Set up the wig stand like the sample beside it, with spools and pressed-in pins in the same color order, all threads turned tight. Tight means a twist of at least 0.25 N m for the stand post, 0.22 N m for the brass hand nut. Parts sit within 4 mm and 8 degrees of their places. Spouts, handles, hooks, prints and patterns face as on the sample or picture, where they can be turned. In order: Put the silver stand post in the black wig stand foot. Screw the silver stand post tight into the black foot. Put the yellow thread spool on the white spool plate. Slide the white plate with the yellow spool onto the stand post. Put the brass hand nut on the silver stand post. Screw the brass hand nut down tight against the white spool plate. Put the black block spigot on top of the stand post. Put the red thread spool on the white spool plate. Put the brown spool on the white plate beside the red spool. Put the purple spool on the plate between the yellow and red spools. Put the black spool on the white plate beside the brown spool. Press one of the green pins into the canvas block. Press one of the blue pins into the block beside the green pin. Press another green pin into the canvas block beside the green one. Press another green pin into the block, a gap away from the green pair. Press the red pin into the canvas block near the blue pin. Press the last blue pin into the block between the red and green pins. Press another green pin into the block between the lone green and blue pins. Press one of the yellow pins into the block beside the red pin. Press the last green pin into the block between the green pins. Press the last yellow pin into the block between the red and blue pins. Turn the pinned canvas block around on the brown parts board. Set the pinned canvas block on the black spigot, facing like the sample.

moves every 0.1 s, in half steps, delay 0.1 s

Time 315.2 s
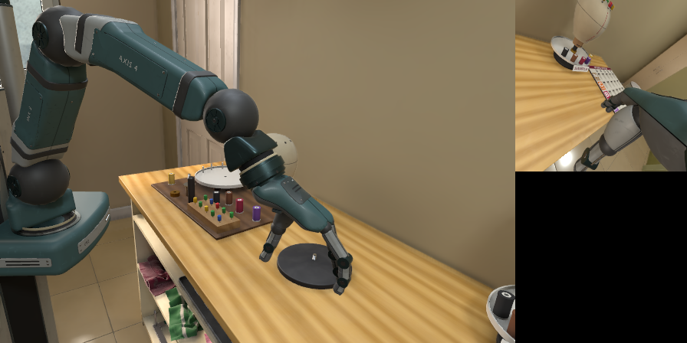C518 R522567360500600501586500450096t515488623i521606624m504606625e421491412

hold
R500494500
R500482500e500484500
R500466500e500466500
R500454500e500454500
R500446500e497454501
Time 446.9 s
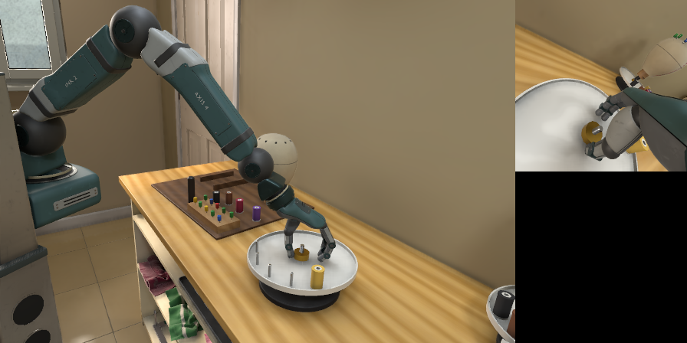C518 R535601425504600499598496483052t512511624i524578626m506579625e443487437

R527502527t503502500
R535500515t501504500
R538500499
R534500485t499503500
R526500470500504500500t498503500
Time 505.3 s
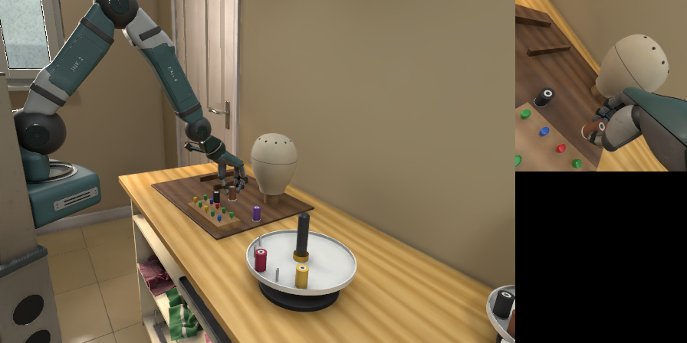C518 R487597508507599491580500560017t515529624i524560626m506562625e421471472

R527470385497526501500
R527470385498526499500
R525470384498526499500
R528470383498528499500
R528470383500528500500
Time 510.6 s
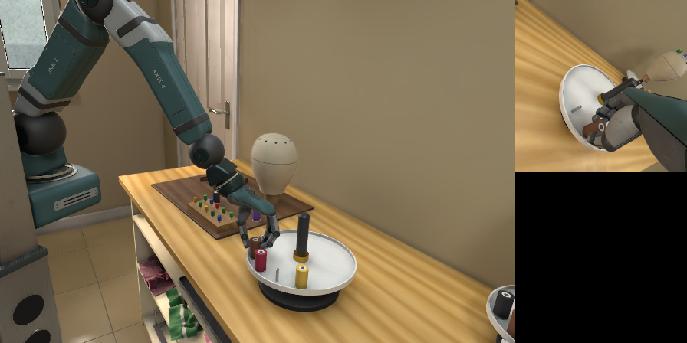C518 R506596425499599488600500496021t516526625i524561626m507563625e427472439

R498472506500498500500t500486499i499518499m500515500
R500460521501496498500t500491500i499513500m500511500
R500458548501492496500t500496500
R500464575504488495500
R498472594504486495500i500499500
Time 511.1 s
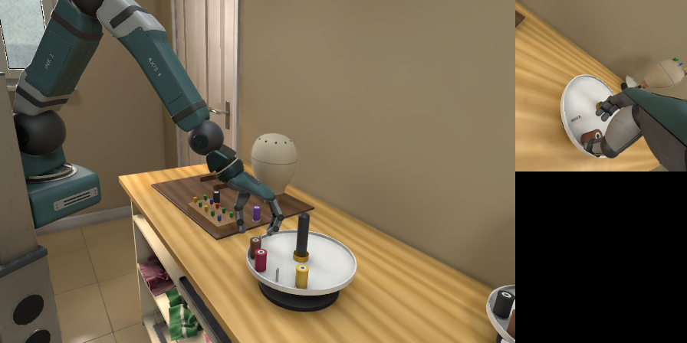C518 R506588432501599489600499500047t515516624i524578626m507577625e423468441

R498478602504484495500
R499484606506482495500
R500492609506482494500
R499500611506484494500
R500508609508484494500
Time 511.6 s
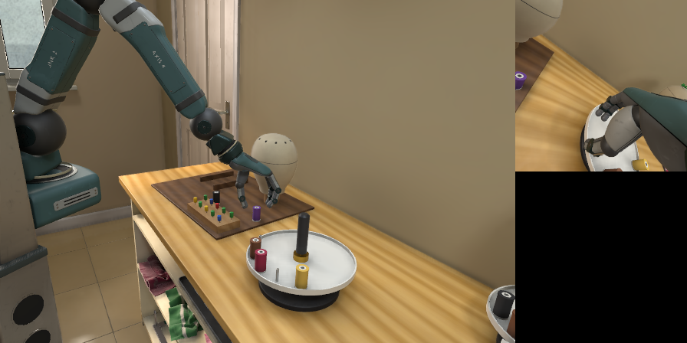C518 R506584457508599493599493515046t515516624i524577626m507577625e418465450

R498518608506484495500
R498528608506484495500
R499534606508484496500
R498540602508486496500
R498542596508486496500
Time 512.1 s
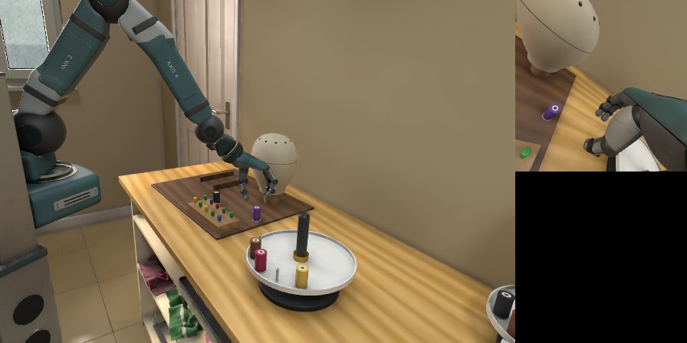C518 R506590484512599500595488528046t515516624i524577626m507577625e423469459

R498542587506488495500
R498540573505490497500
R498538554505492497500
R497536530
R498528514
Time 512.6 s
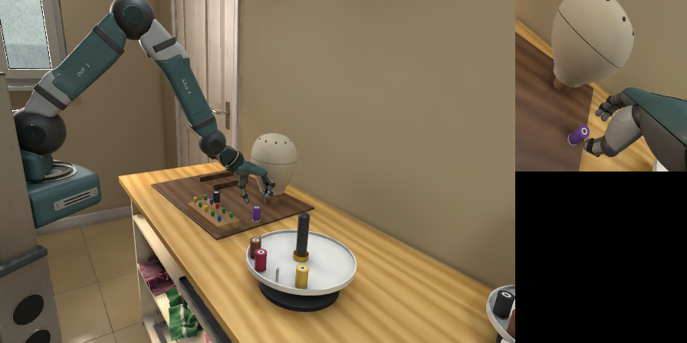C518 R506601502515599505592485536046t515516624i524577626m507577625e431477469

R499514504
hold
hold
hold
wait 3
R502518501t500505500i500495500m500495500
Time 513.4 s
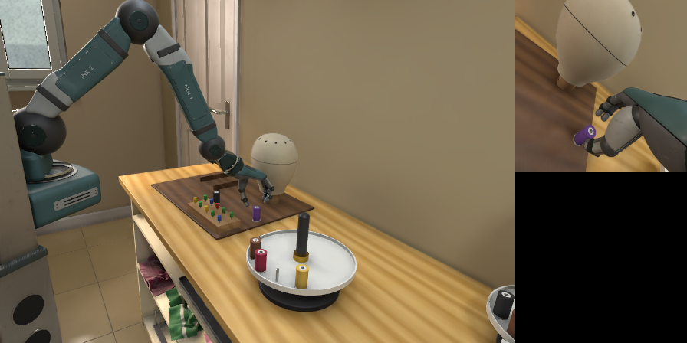C518 R506603503515599506592484536046t515516624i524577626m507577625e433479470

R502536501
R502542501t500505500i500494500m500495500
R500534500t500504500i500494500m500495500
R500520500t500504500i500494500m500495500
R500508500t499504500i500494500m500495500
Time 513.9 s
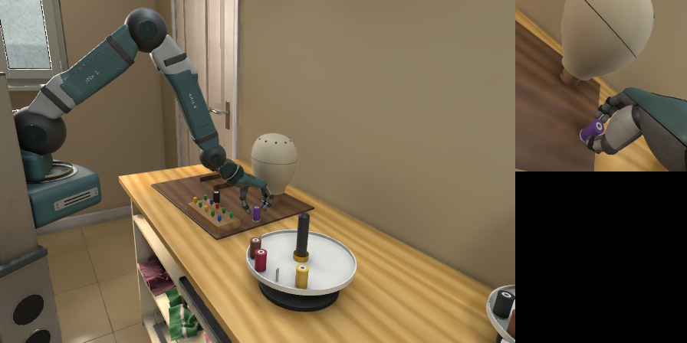C518 R506611503515599506592484536035t516521624i524570626m507572625e437484472

Rt499504500i500494500m500495500
Rt500505500i500494500m500495500
Rt500505500i500494500m500495500
Rt500505500i500494500m500495500
Rt500500499i500499499m500495500
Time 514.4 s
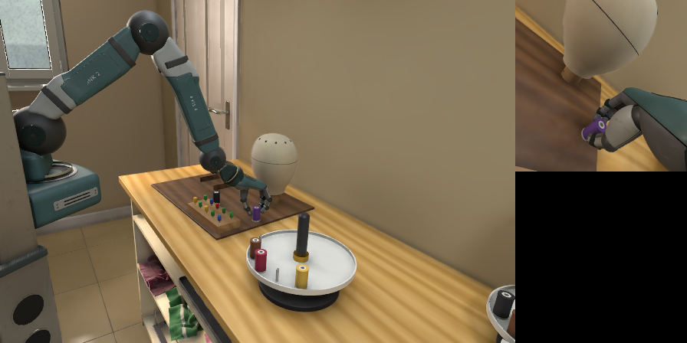C518 R506612503515599506592484536021t515527625i524562626m507564625e438485472

Rt501505498i499496498m499499499
Rt501512497i499494498m499497498
Rt502518495i499492497m499495497
Rt502518495i499491497
Rm500494497
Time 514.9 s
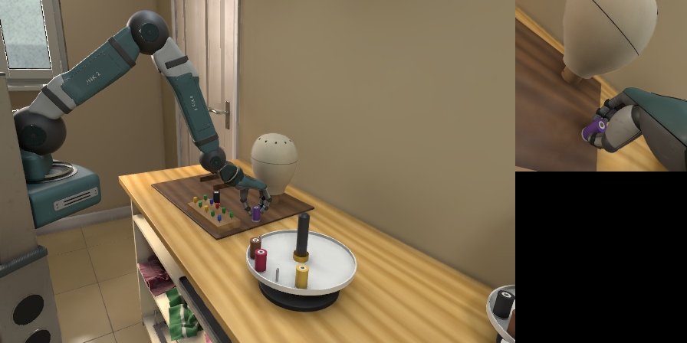C518 R506612503515599506592484536019t515528624i524561626m506562625e438485472

R500498500t502516496
R501484498
R500468492500502500500m500494498
R501456469500506500500
R505452443500512500500
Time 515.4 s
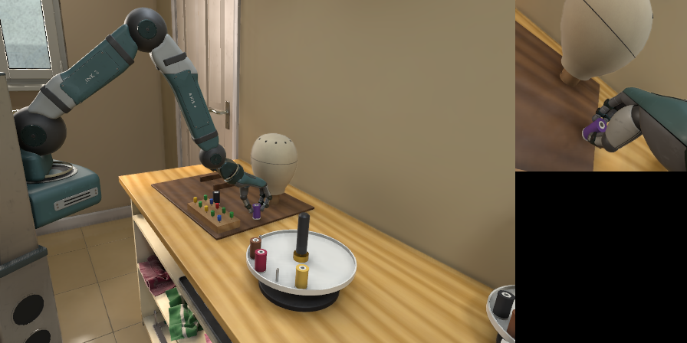C518 R506609502515599506592484536018t515528624i525560625m506562624e436483471

R508456419500516500500
R511462405500520500500
R510466399499520502500
R512468395499522502500
R512470393500522500500
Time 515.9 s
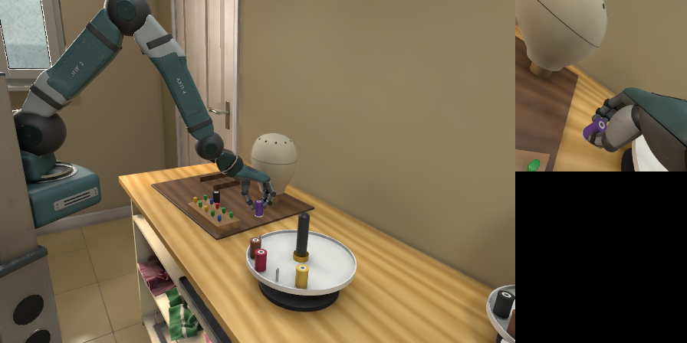C518 R508598483515599504596484522018t515528624i525561625m507562625e430474461

R512470393498522499500
R512470393498522499500
R510470392500522500500
R512468393500522500500
R510468392500522500500
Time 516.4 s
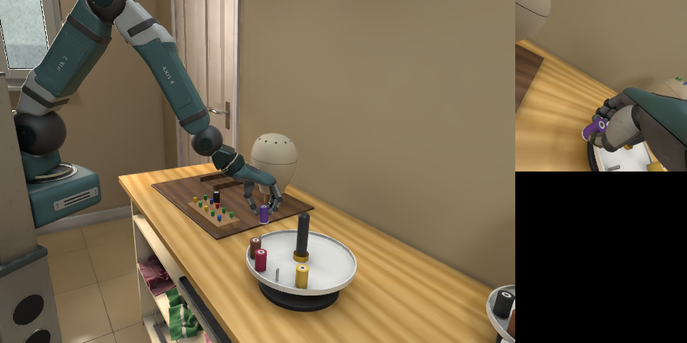C518 R511590456516599501599484503018t515528624i525561625m507562625e425470450

R511468390498522499500
R511470390498522499500
R512470393500522500500
R510470394500520500500
R509472396498520499500
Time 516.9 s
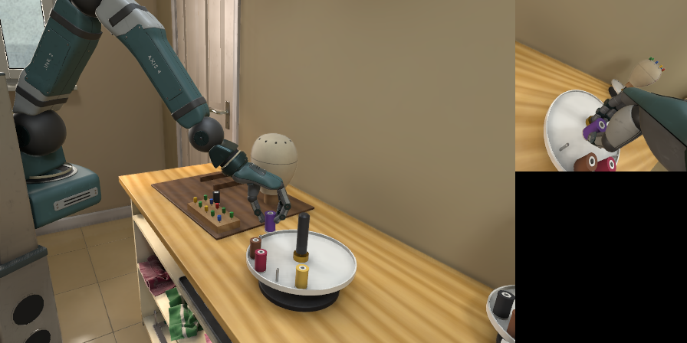C518 R514582430516599498597484483018t515528624i525561625m507562625e421467441

R509476398498518499500
R509486409500516500500
R507496425500514500500
R502512453
R501522475498504499500
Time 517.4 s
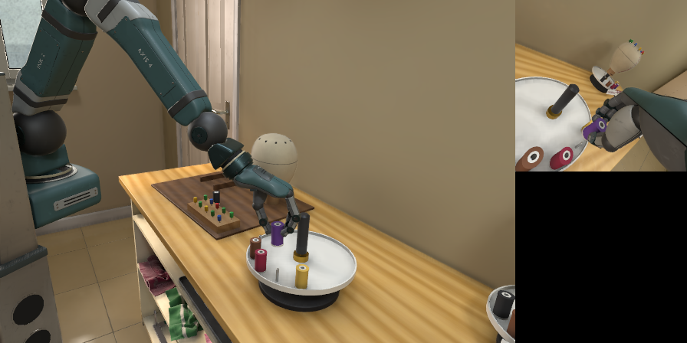C518 R516577406515599495594484468018t515528624i525561625m507562625e421468434

R501520490t503516495i497491497
hold
R498500499
hold
hold
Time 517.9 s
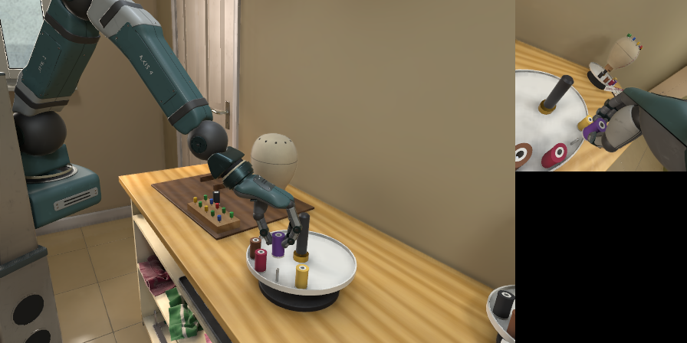C518 R517581403515599494593484467018t515528624i523561625m507562625e423470432

hold
hold
R502516501
R502532501
R502540501
R502532501
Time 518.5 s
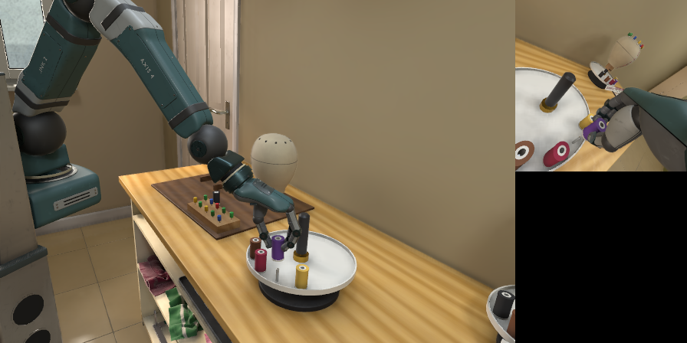C518 R517584403515599494593484467018t515528624i523561625m507562625e425471432

R499518502
R500506500500500500500
R500500500
hold
R500500500
R500504500
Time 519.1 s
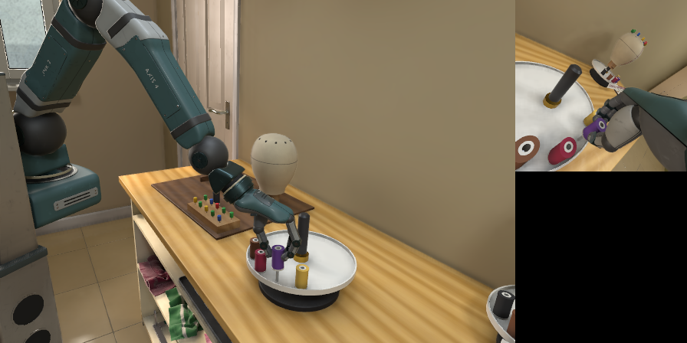C518 R517588403515599495593484467018t515528624i523561625m507562625e428473431

R500510500
R500512500
R500512500
R500512500
R500512500
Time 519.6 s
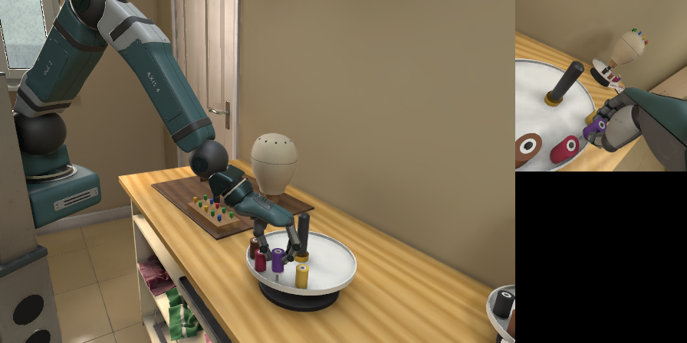C518 R517590403515599495593484467018t515528624i523561625m507562625e429474430

R500512500
R499512502
R499510502
R500510500t501516496
R500512500
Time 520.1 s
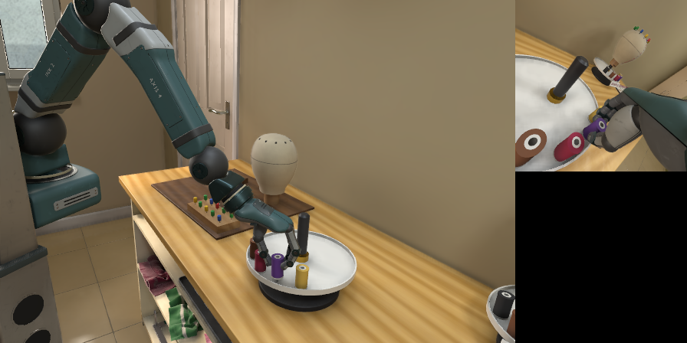C518 R517594403515599495593484467018t515528624i523561625m507562625e431476430

R500512500
R500512500
hold
hold
hold
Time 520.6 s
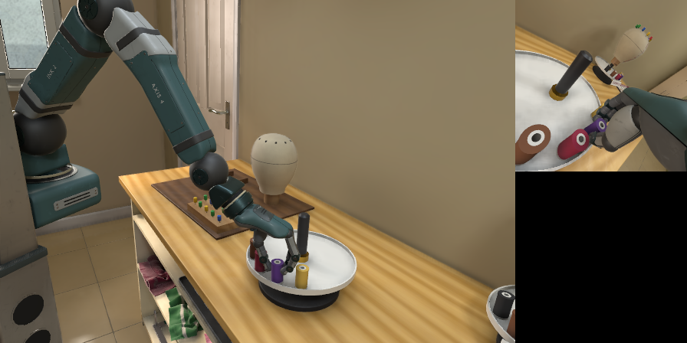C518 R517596403515599495593484467018t514528624i523561625m507562625e432478429

Rt502513496i499493498m500495498
Rt501505499i500497499m500498499
R500498500t500499500i500501500m500501500
R500494500t500497500i500503500m500503500
R500476500t500495500i499505500m500505500
R499458504t500487500i500517500m500515500
R493444517499498502500t501490500i500514500m500513500
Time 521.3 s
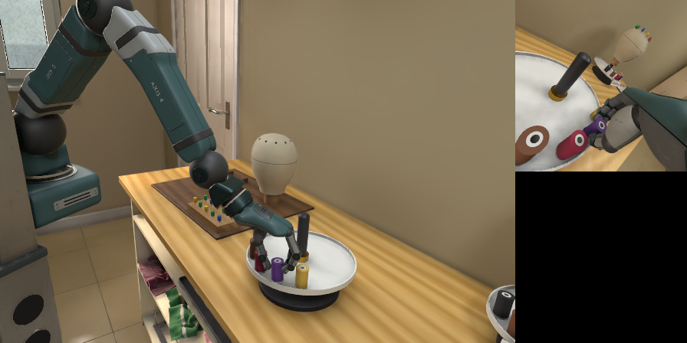C518 R517594403515599495593484467024t514525624i523564625m507565625e431477430

R487442536501494504500t501494500
R477460566502488507500i500502500
R468482591502484507500
R466496605502482507500
R464498608501480509500
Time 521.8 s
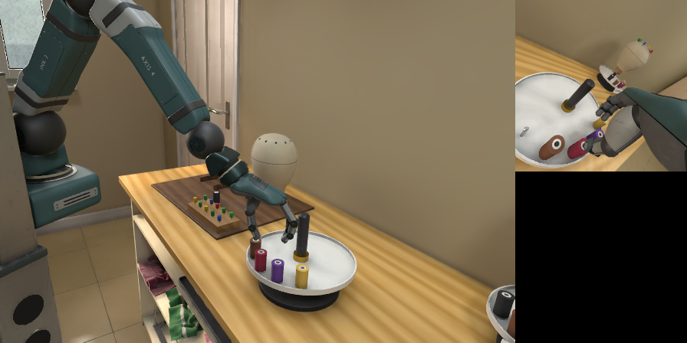C518 R512584415512599496596488474047t515516625i523577626m507578625e422468436

R464500608503478509500
R464500610501478509500
R464500610501478509500
R464500610501476509500
R465500613501476509500
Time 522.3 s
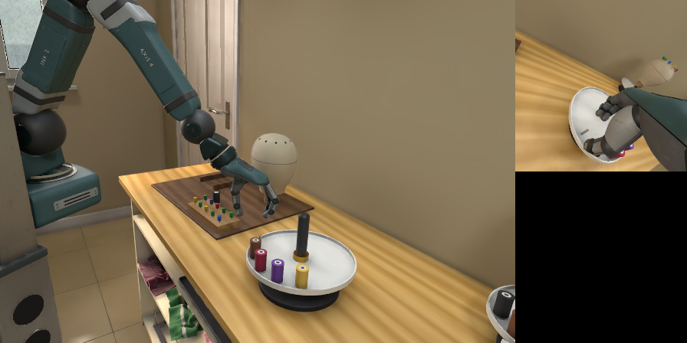C518 R503583442505600499600495493046t515516625i523577626m507578625e416464445

R465500613501474511500
R465500613501474511500
R463502612500474508500
R463508614500472508500
R463512614500472508500
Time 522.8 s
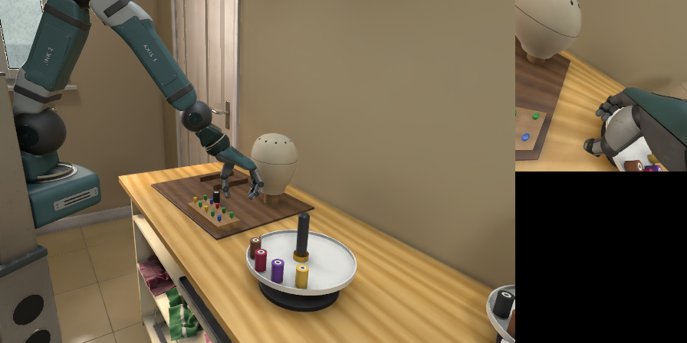C518 R493583469498600499599503515046t515516625i523577626m507578625e411462453

R463516614500472508500
R463520612499472510500
R463524612497472510500
R463528612498474508500
R463530612498474508500
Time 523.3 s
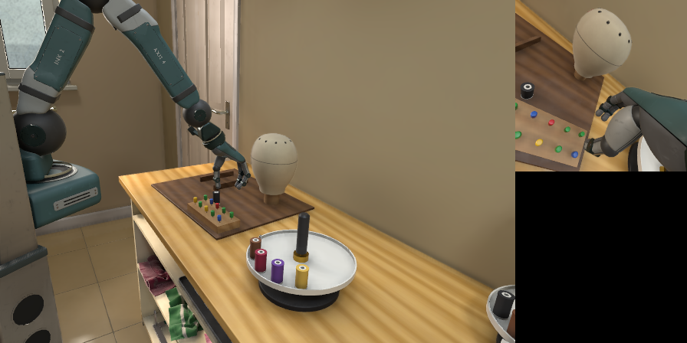C518 R484588496490599495591511539046t515516625i523577626m507578625e413464463

R463530612498474508500
R462530610498476508500
R464530604498476506500
R468532591496480505500
R476534572499484504500
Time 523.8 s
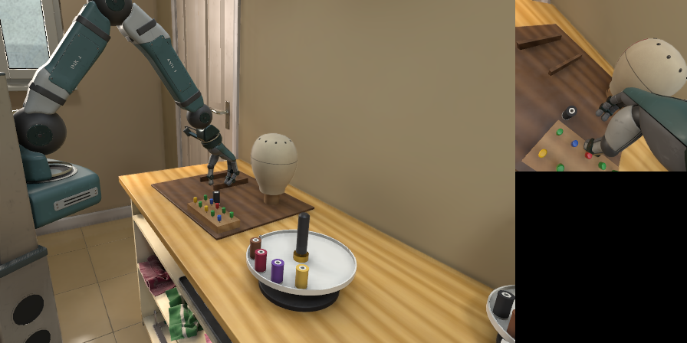C518 R475595522486598489580518558046t515516625i523577626m507578625e417470476

R483536547499492502500
R490532524500496500500
R495520511500498500500
R497508503
hold
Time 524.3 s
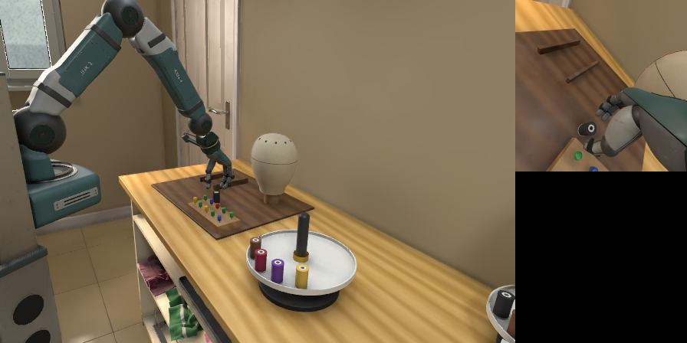C518 R471603533485598487574520564046t515516625i523577626m507578625e420475484

hold
hold
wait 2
R500518500t500506500i500494500m500496501
R503536499
R502544501t500506500i500494500m500495500
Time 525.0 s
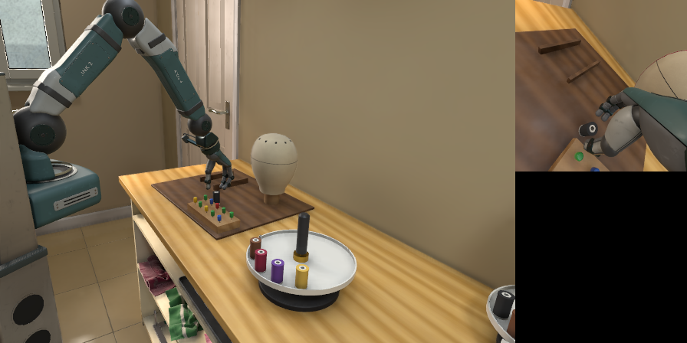C518 R471604533485598487574520564045t515517625i523576626m507577625e420476485

R500536500t500505500i500494500m500494500
R498520499t500504500i500494500m500494500
Rt500504500i500494500m500495500
Rt500505500i500494500m500494500
Rt500505500i500494500m500494500
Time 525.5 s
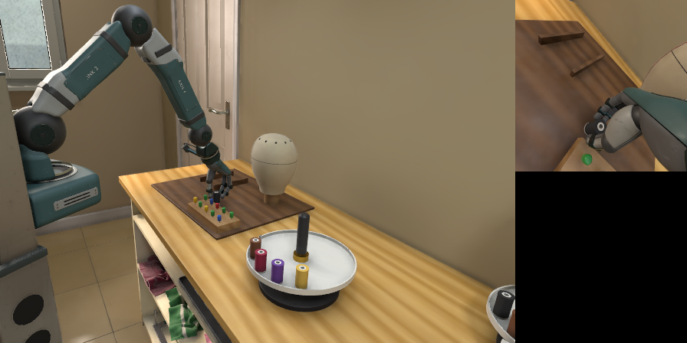C518 R471612533485598487574520564028t515525625i523566626m507568626e424480488

Rt500505500i500494500m500494500
Rt499500500i500499500m500494500
Rt500505499i500497499m500498499
Rt501512497i499495498m499497498
Rt501517495i499493497m499495497
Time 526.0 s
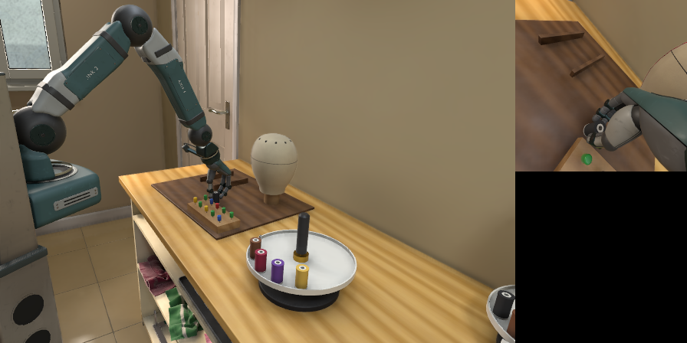C518 R471612533485598487574520564021t515526625i524561626m507562626e424480488

Rt501513497i499494498m500495498
Rt501512497i499493498m500494498
Rm500493497
R500498500t501513496i499492498
R501484498
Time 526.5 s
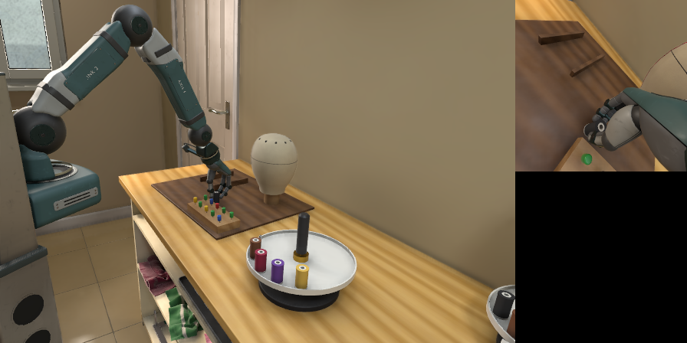C518 R471612533485598487574520564018t515529624i524561626m506563626e424480488

R504464493500502500500
R512444474500506500500t501514496
R519434453500512500500
R526430435500516500500m500493497
R531432420500520500500t502515496i498492497m499492497
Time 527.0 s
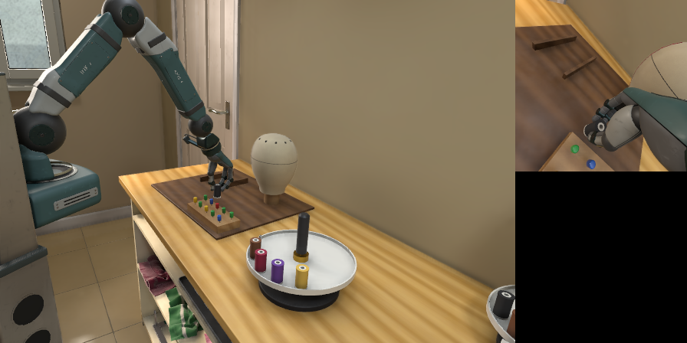C518 R473602528485598488577520561017t515529624i524560626m506563625e420474481

R536438411500522500500t502516496i498491497
R540446404499524502500
R541456400497524501500m500492497
R543466396498524499500
R544474392498526499500
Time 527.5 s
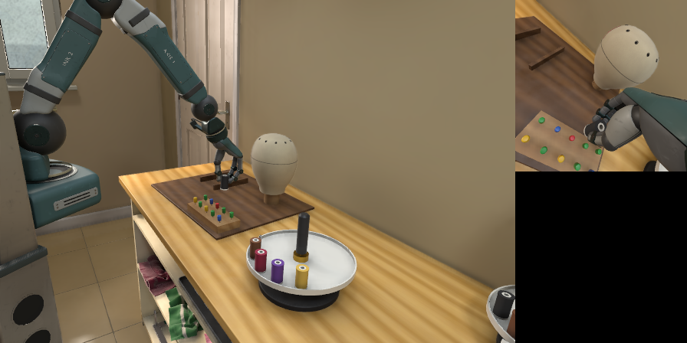C518 R482586506482598491587520544017t515529624i524560626m506563625e414465467

R544478390500528500500
R547482389500528500500
R545484388498526499500
R546486386498526499500
R545484388500526500500
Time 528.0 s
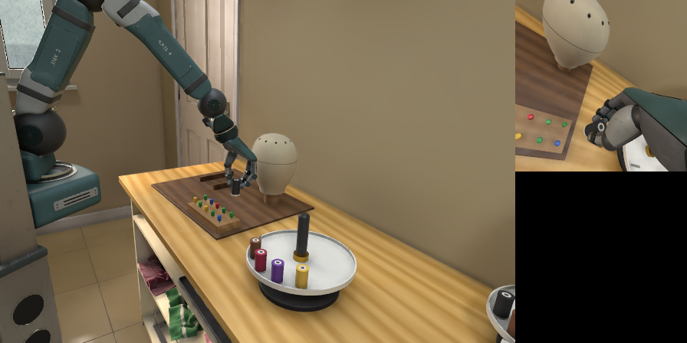C518 R492581480481598496595520522017t515529624i524560626m506563625e413463457

R543484388500526500500
R543486388500524500500
R543488388498524499500
R542490392500522500500
R536498404500520500500
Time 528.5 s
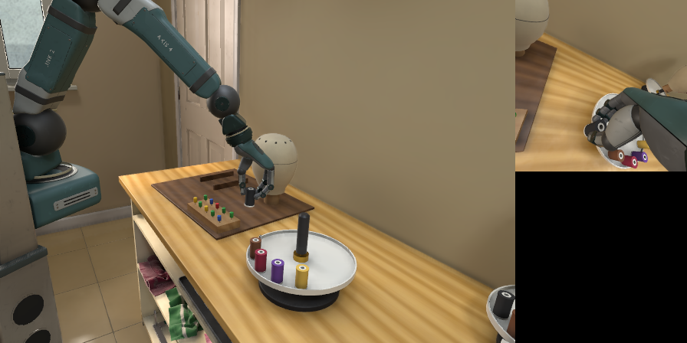C518 R503577453480598500598520500017t515529624i524560626m506563625e417465449

R531506422500516500500
R518520449
R508526473498504499500
R501520490
hold
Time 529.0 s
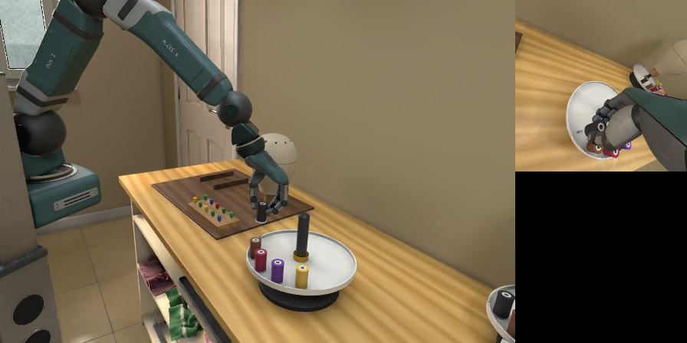C518 R510580437479598502597521489017t515529624i524560626m506563625e423468443

hold
R500500500
hold
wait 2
R501516504
R500532506500498500500
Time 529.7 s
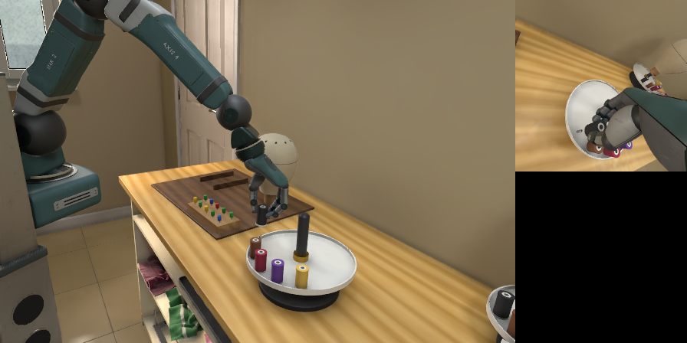C518 R510581436480598502597520488017t515529624i524560626m506563625e423468443

R500538506
R501532504
R499520502
hold
hold
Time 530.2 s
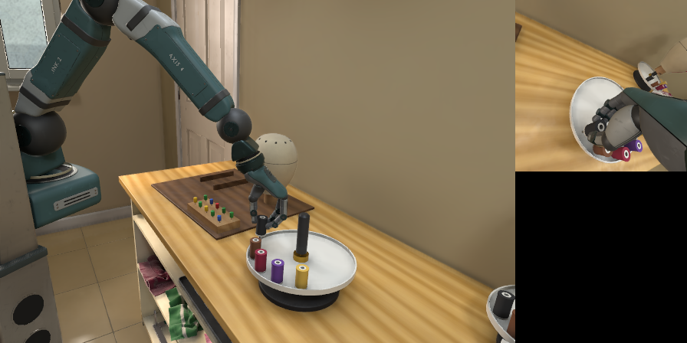C518 R510588437480598502597520489017t515529624i524560626m506563625e427471443

hold
R500502500
R500506500
R500510500
R500512500
R500512500
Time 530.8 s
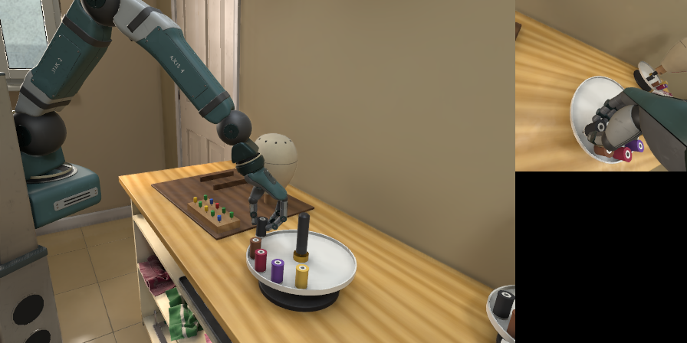C518 R510589437480598502597520489017t515529624i524560626m506563625e428472443

R500512500
R500512500
R500512500
R500512500
R500512500
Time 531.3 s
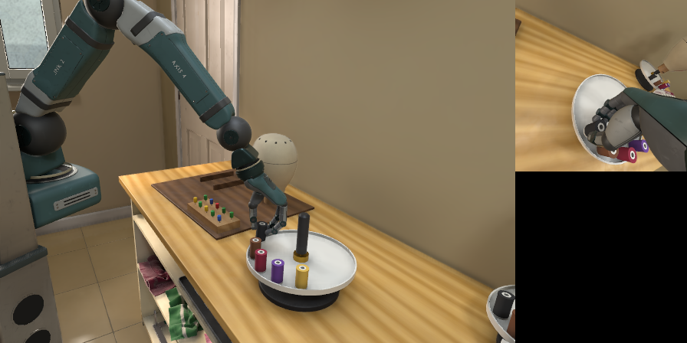C518 R510593437480598502597520489017t515529624i524560626m506563625e430473443

R500512500
R500512500
R502512501t503517495
R502510501
hold
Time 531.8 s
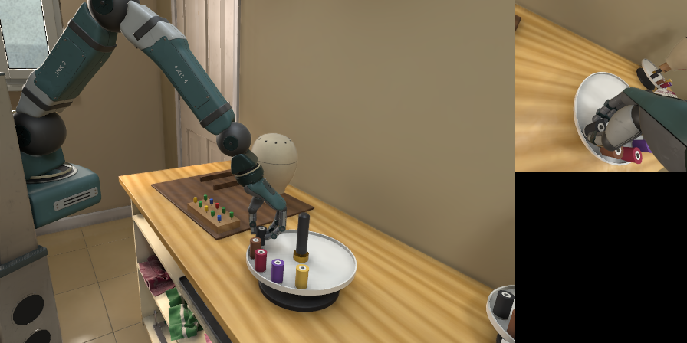C518 R510596438480598502597520489017t516529625i524560626m506562625e432474443

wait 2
Rt501510498i499495499m500496499
R502498501t500501500i500499500m500499500
Rt500498500i500502500m500502500
R500494500t500496500i500504500m500504500
R499478502t500492499i500512499m500510499
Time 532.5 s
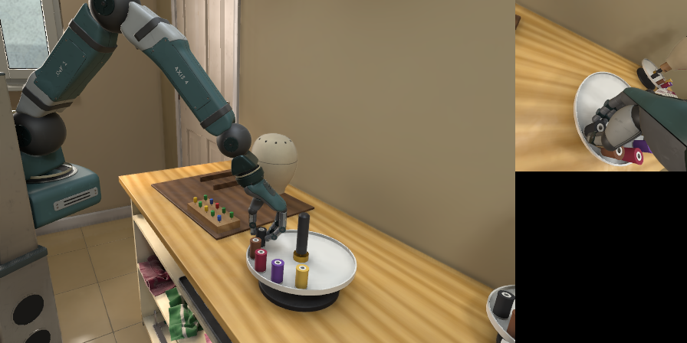C518 R510596438480598502597520489020t516527625i524561626m506563626e432475442

R496462507500498500500
R484462531499494496500t499497500i500507500m500506500
R471472560500488494500
R461486584499482491500t499502500
R456496595499478491500
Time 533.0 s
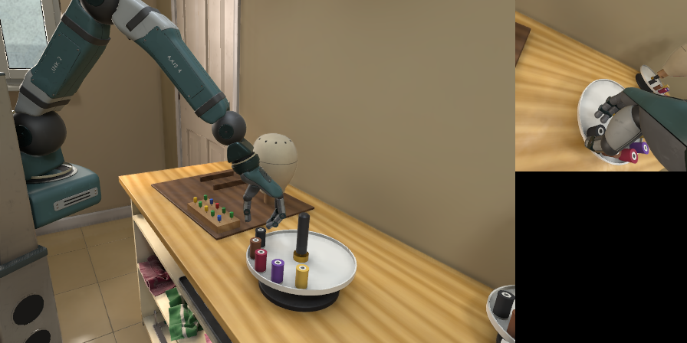C518 R507589444482598501598518493037t515520625i524572626m506572625e425470445

R454504601501478490500t500501500
R454508603501476490500
R454516603501476490500
R454522601503476490500
R455528599503476490500
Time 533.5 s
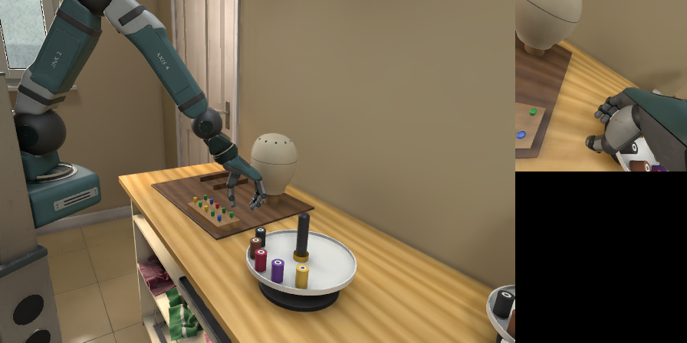C518 R496590468492600498599508514036t515522625i524572626m506572625e419466454

R457532593502476492500
R463534581502480492500
R472536565504484495500
R481536542503490497500
R491532522
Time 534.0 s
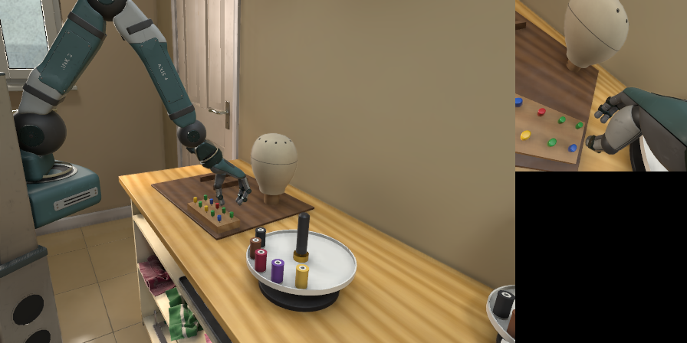C518 R486598488499600499595501532035t515522625i524572626m506572625e421468463

R497520510
R499508504
hold
hold
hold
